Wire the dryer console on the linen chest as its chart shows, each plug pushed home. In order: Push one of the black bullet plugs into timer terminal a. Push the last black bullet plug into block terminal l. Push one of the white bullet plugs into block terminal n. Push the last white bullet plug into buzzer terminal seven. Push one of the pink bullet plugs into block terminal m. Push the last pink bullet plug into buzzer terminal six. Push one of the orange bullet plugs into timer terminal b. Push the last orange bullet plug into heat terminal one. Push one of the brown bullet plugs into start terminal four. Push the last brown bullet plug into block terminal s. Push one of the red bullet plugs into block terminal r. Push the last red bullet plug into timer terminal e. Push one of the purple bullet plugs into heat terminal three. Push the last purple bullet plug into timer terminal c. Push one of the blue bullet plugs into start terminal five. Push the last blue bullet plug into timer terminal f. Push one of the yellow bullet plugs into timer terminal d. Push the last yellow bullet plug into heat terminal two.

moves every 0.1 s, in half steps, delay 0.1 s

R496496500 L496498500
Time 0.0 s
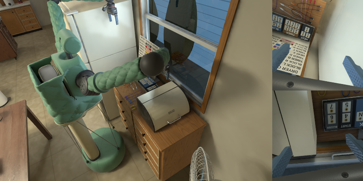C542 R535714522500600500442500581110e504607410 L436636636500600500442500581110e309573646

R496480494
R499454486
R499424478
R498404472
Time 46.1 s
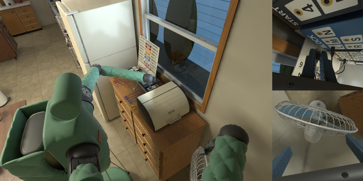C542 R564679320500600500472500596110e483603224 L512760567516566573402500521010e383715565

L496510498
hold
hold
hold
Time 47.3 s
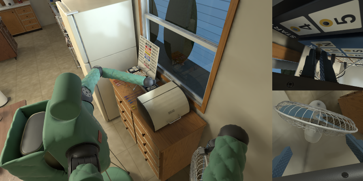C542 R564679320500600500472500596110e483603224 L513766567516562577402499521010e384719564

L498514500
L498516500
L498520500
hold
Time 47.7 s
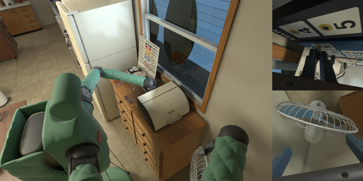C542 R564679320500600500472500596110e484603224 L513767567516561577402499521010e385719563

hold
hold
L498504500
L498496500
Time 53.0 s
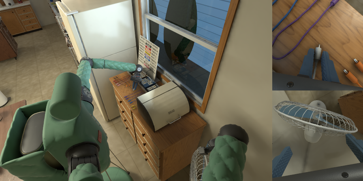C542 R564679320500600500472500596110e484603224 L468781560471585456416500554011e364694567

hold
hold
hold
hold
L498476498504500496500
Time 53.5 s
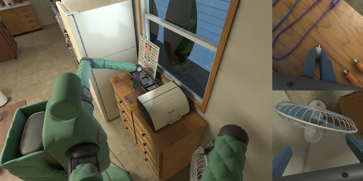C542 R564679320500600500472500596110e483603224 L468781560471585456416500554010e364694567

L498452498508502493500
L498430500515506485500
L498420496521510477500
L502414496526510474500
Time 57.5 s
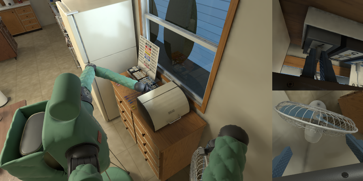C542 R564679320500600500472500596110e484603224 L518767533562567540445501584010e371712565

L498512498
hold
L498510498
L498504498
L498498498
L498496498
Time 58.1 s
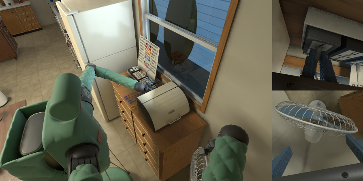C542 R564679320500600500472500596110e484603224 L518767533562568540445501584010e372712565

hold
hold
hold
L496496498500500500514
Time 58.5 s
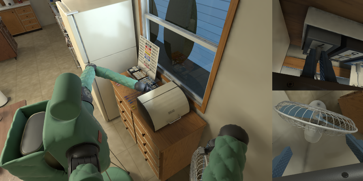C542 R564679320500600500472500596110e483603224 L518767533561569539445501584010e372712565

hold
hold
hold
hold
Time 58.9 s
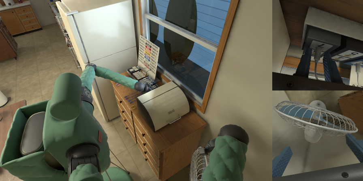C542 R564679320500600500472500596110e483603224 L518767532561569539445501584024e372711565

hold
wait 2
L489480491
L475460484498500502500
L461440484493500510500
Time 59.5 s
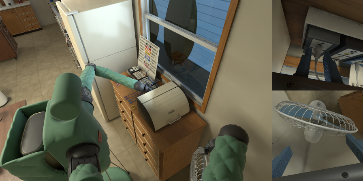C542 R564679320500600500472500596110e483603224 L517765532561569539445501584024e371711565

L453428489487500519500
L446422505482500527500
L440428522480500531500
L433444540478500533500
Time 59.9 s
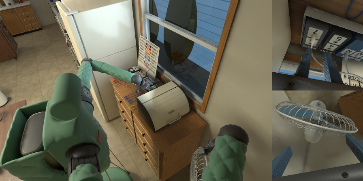C542 R564679320500600500472500596110e483603224 L507752531550580532445501584024e367697567

L425462547476500533500
L418474555476498533500
L416486555478500533500
L416496557478500533500
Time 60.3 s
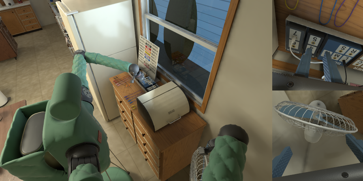C542 R564679320500600500472500596110e484603224 L492745541531593519444502583024e356675566

L418500555478500533500
L418504555478498535500
L419508553478500535500
L418514555478500533500
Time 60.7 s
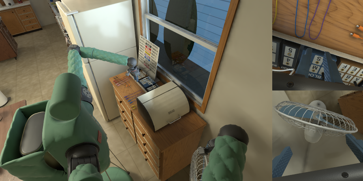C542 R564679320500600500472500596110e484603224 L475746553508600504444501583024e349661564

L421516553478500533500
L421520551480498533500
L421522551480500533500
L423524551480500533500
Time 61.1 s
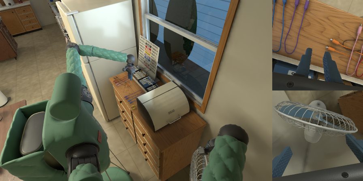C542 R564679320500600500472500596110e484603224 L461750563488599490443502582024e348656562

L423524551478500533500
L423526551478500533500
L423528551480500533500
L427536546480500533500
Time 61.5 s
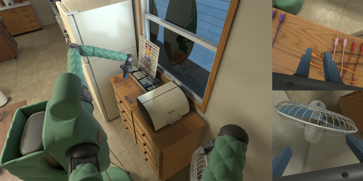C542 R564679320500600500472500596110e484603224 L444756576464589473443502582024e349657563

L429544540480500533500
L444554525482500531500
L463554512486500525500
L480548501491500515500
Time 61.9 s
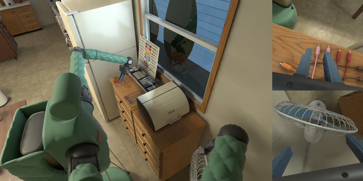C542 R564679320500600500472500596110e484603224 L431766583446575461442501582024e353667565

L486538495
L492518494
L496504494502502502500
L500496498
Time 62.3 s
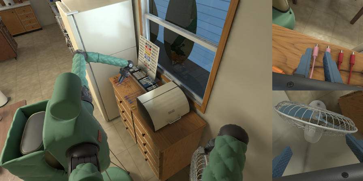C542 R564679320500600500472500596110e483603224 L429773583443571459442501582024e355675566

L500496498500500500500
hold
hold
L492510494502500498500
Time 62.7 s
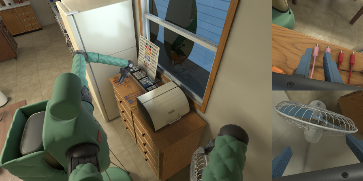C542 R564679320500600500472500596110e484603224 L429773583442570459442500582024e356675566

L489522489504498494500
L485530487504498494500
L487528489504498494500
L489524489
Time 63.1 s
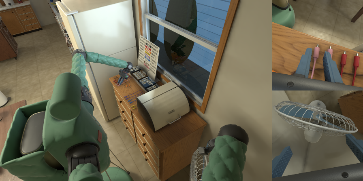C542 R564679320500600500472500596110e483603224 L427778582444573460442500581024e355673566

L492516494
L496506496
hold
hold
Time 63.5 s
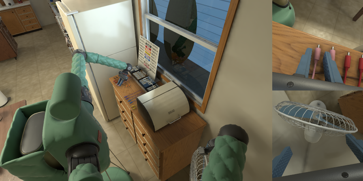C542 R564679320500600500472500596110e484603224 L426781581445574460441500581024e355673566

L498498498500500500476
hold
hold
hold
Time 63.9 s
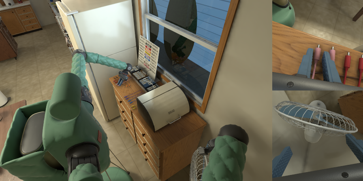C542 R564679320500600500472500596110e484603224 L426781581445574460441500581011e355674566

hold
hold
hold
hold
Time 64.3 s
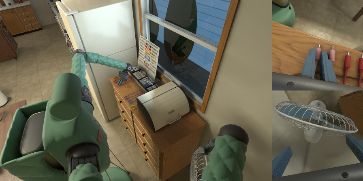C542 R564679320500600500472500596110e484603224 L426781581445574460441500581011e355674566

hold
L498476498502500498500
L500450498504500496500
L504420504508500493500
L505404508511498489500e479438489
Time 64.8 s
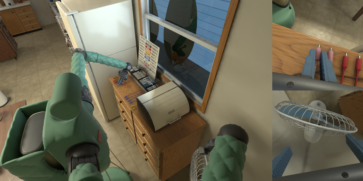C542 R564679321500600500472500596110e484603224 L426777581446575461441500581011e354670566

L507392514511498487500
L511388519513498485500
L512386525513498485500
L512384525513496485500
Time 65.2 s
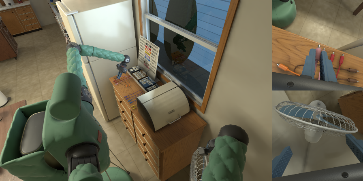C542 R564679320500600500472500596110e483603224 L428757584453582467441498580011e348653562

L512384525513496485500
L513384523515498483500
L513386521513498483500
L513382521513498485500
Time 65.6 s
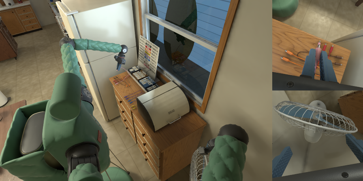C542 R564679320500600500472500596110e484603224 L431737589462589474439497579011e342639556

L513382521513498485500
L513386521515498485500
L515386517515496485500
L516388507513496485500
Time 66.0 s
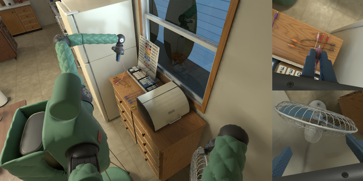C542 R564679320500600500472500596110e484603224 L434710595475595483437497578011e336631551

L515396477513498485500
L518414443513498485500
L518444411515498485500
L515472393513498485500
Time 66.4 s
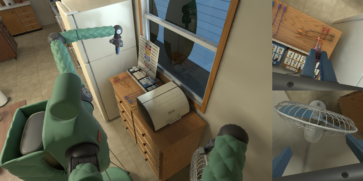C542 R564679320500600500472500596110e484603224 L438690591485599492435496576011e330624545

L513490383513498483500
L513502385511498483500
L513518389511496485500
L513534397513496485500
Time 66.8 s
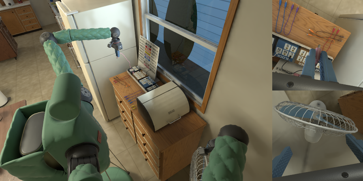C542 R564679320500600500472500596110e484603224 L441687569496600502434496575011e320620537

L509564416513498485500
L506588442513498483500
L502608470511498483500
L501610488513498483500
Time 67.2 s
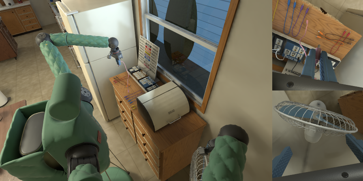C542 R564679320500600500472500596110e484603224 L443700552507599512432496573011e316619534

L500614498513498485500
L506612502515498485500
L523606509515498485500
L543594515515498485500
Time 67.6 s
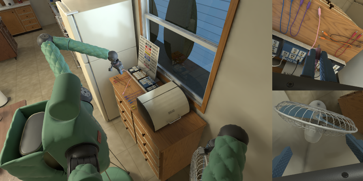C542 R564679320500600500472500596110e484603224 L444723551517596521430497571011e318622537

L570576526515498483500e558586572
L590556536515498483500
L604536543515496483500
L608524543515496483500
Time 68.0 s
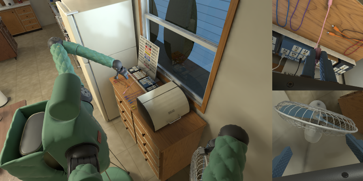C542 R564679320500600500472500596110e484603224 L457740556528591530429498570011e328637549

L610518543515498483500
L608518543517498483500
L608518543517496483500
L608520543515496483500
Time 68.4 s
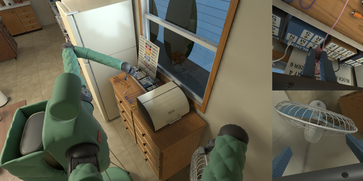C542 R564679320500600500472500596110e484603224 L480746565537584539428500569011e342656560

L606526543515498483500
L596534538515498485500
L572544529513498487500
L547550519511498489500
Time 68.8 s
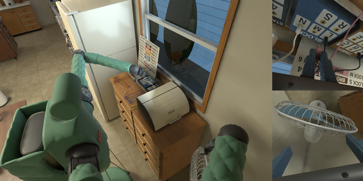C542 R564679320500600500472500596110e484603224 L501752574545575548426501568011e356677566

L521544509
L506532502
L498518500
L498508498
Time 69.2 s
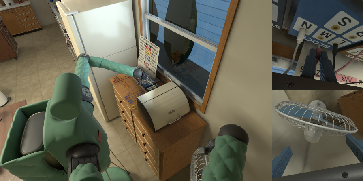C542 R564679320500600500472500596110e483603224 L508762577548571551426502567011e361686567

hold
L500498500
hold
L498496498
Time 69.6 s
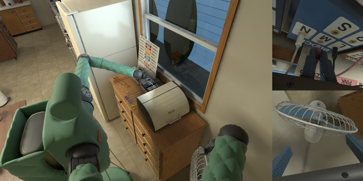C542 R564679320500600500472500596110e483603224 L508763576548571552426502567011e362687567

hold
hold
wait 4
L498500498504498500500
L498504498
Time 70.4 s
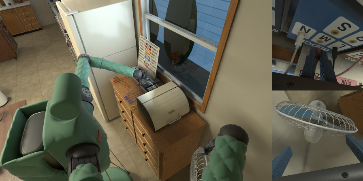C542 R564679320500600500472500596110e483603224 L508763577548571552426502567011e362687567

L498508498504500498500
L498508498
L498508498
L498510498
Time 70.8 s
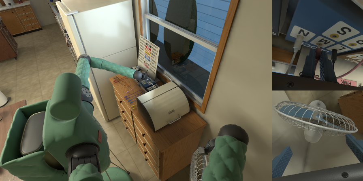C542 R564679320500600500472500596110e483603224 L508765577549569553426501567011e362688567

L498512498
L498514498
L500516498498500502500
L500520498
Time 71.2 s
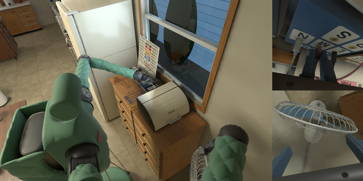C542 R564679320500600500472500596110e484603224 L508766577549568554426501567011e363689567

hold
L498512498
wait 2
L498514498
L498518498
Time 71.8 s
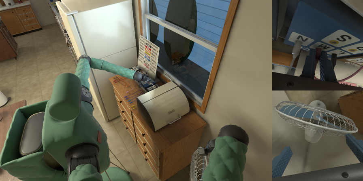C542 R564679320500600500472500596110e484603224 L508768577549568554425500567011e363689567

hold
hold
hold
L498506498
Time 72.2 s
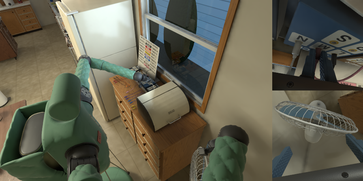C542 R564679320500600500472500596110e484603224 L508768577549568555425500567011e363690567

L498498498
L498494498
hold
hold
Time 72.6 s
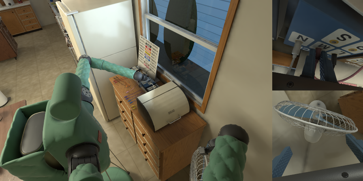C542 R564679320500600500472500596110e484603224 L508768577548570553426500567011e363689567

hold
hold
hold
hold
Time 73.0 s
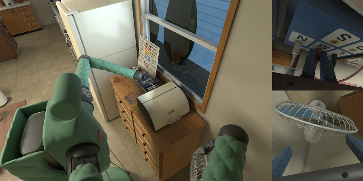C542 R564679320500600500472500596110e483603224 L508768577548570553426501567011e363689567

L498494496500500500513
hold
hold
hold
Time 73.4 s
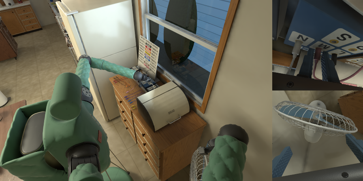C542 R564679320500600500472500596110e483603224 L508767577548570553426501567023e363689567

hold
hold
hold
hold
hold
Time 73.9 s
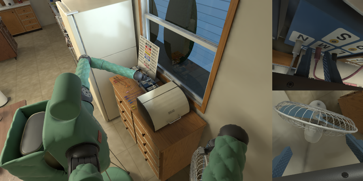C542 R564679320500600500472500596110e484603224 L508767577548570553426501567024e363689567

L489478487
L479460479500500502500
L474444472491502509500
L472442472483502519500
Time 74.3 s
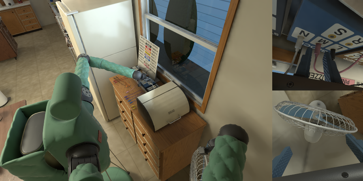C542 R564679320500600500472500596110e483603224 L505763574548571553426500567024e361686567

L471438478476504527500
L471440480474504530500
L467444482472504530500
L459450481472504530500
